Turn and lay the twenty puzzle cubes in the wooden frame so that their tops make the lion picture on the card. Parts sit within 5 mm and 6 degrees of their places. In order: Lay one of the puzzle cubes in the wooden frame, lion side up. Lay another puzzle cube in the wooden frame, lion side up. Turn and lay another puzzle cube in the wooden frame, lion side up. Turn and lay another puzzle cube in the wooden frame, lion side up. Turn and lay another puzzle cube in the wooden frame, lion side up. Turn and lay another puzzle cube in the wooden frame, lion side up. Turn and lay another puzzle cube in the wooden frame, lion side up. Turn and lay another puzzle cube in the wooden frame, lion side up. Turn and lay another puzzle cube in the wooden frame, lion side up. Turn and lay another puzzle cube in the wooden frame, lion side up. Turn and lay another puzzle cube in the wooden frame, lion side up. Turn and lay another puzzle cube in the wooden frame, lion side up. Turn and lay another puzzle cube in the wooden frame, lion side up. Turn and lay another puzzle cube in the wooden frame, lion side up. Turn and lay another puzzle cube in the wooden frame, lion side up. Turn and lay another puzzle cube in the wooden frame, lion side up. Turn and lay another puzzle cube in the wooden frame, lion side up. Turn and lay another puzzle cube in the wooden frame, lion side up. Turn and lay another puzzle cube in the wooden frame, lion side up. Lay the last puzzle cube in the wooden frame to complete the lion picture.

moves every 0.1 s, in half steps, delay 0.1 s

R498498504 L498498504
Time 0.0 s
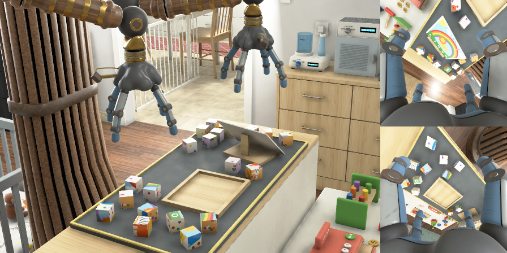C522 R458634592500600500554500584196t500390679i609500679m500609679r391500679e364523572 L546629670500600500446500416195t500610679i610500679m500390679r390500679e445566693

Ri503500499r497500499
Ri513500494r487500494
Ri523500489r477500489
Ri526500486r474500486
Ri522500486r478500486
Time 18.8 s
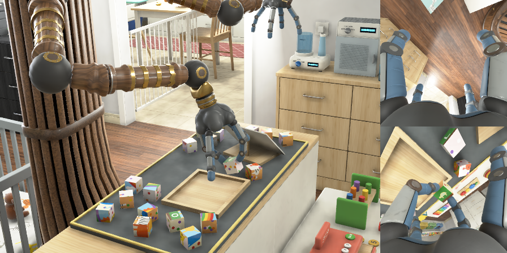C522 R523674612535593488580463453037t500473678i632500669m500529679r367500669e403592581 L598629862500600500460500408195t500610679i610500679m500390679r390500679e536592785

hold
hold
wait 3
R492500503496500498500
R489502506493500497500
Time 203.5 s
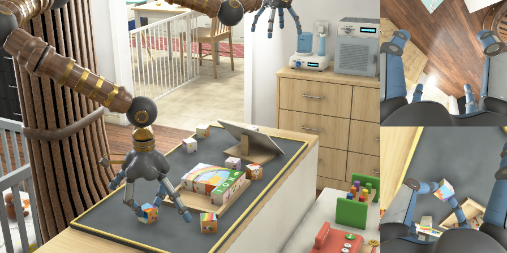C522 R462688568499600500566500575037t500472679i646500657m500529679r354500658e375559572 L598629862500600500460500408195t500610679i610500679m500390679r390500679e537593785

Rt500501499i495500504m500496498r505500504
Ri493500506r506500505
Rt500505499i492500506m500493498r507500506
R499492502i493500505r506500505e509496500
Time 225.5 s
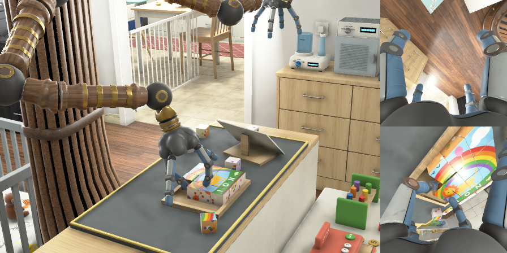C522 R495685595534593485581462455048t500466679i645500658m500533679r353500657e370600584 L598629862500600500460500408195t500610679i610500679m500390679r390500679e536592785

R494494504
R495476502
R497454503t500500501r498500498
R500438520501492503500t500499500e515464482
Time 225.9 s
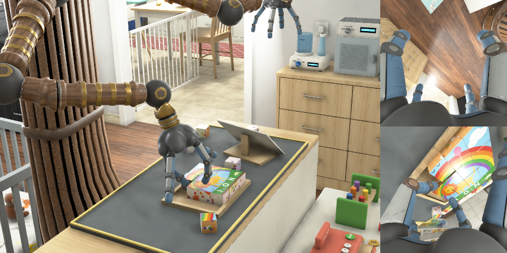C522 R495680596535593485581462455046t500467679i646500658m500533679r356500659e369598583 L598629862500600500460500408195t500610679i610500679m500390679r390500679e536592785

R503430543502482505500e526452477
R508424576501470507500r497500497e540448474
R508422604502458510500e558442473
R509434620503452512500e576446477
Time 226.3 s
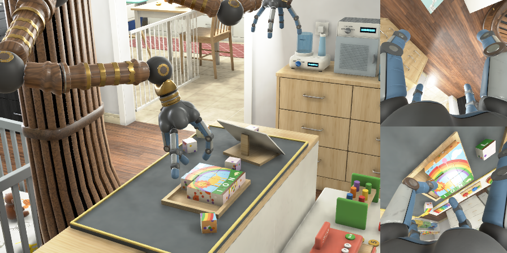C522 R496664611532594493590467473047t500466679i646500658m500533679r356500660e376586578 L598629862500600500460500408195t500610679i610500679m500390679r390500679e536592785

R510450625503450512500e590456486
R511472626501450512500e599470494
R511490626499450513500e610480504
R511500626499450513500e617490513
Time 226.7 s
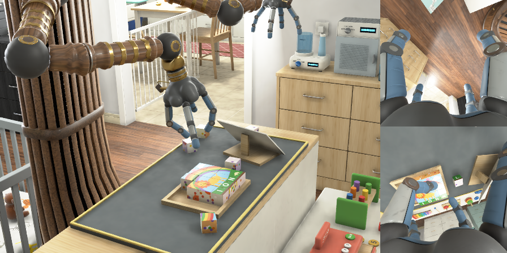C522 R498658635526597502597474504047t500466679i646500658m500533679r356500660e391580575 L598629862500600500460500408195t500610679i610500679m500390679r390500679e536592785

R510498625499450513500e622490522
R509498627497450512500e627488529
R511498628495450511500e633490540
R510500625495450511500e634492554
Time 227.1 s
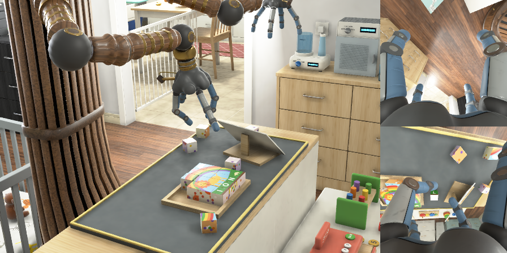C522 R501658666513599507588485545047t500466679i646500658m500533679r356500660e425576582 L598629862500600500460500408195t500610679i610500679m500390679r390500679e536593785

R510500625496452509500e631492565
R510512625494452508500e629500578
R510528625492450507500e625510592
R508548624490452507500e616520603
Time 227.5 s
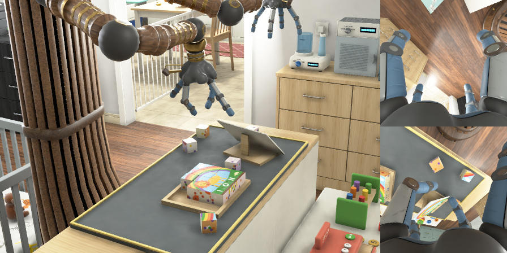C522 R504661694503600505566494575047t500466679i646500658m500533679r356500660e454576599 L598629862500600500460500408195t500610679i610500679m500390679r390500679e536593785

R507562615491456505500e599526606
R504568588495466502500e566532587
R500568555497478501500e536534560
R498554523e513530530
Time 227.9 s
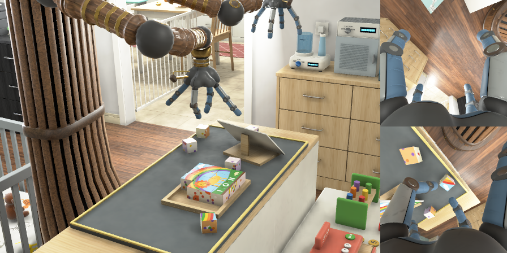C522 R505674713499600500545501589047t500466679i646500658m500533679r356500660e469580616 L598629862500600500460500408195t500610679i610500679m500390679r390500679e536592785

R497538503501498498500
R497516497
R499504497
hold
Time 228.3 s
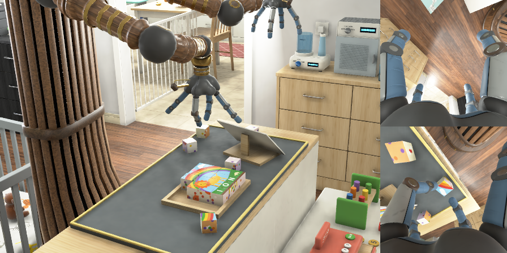C522 R505681714500600500543501590047t500466679i646500658m500533679r356500660e470585620 L598629862500600500460500408195t500610679i610500679m500390679r390500679e536593784

hold
hold
hold
hold
hold
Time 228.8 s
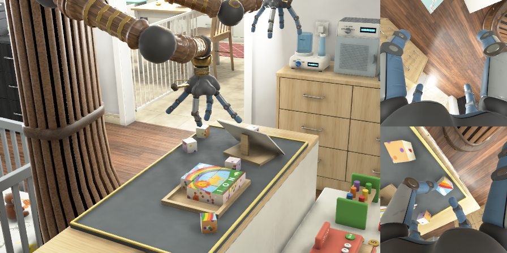C522 R505681714500600500543500590047t500466679i646500658m500533679r356500660e470585620 L598629862500600500460500408195t500610679i610500679m500390679r390500679e536593785

hold
R496498498
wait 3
R496514498
R496530500501498498500
R496530500
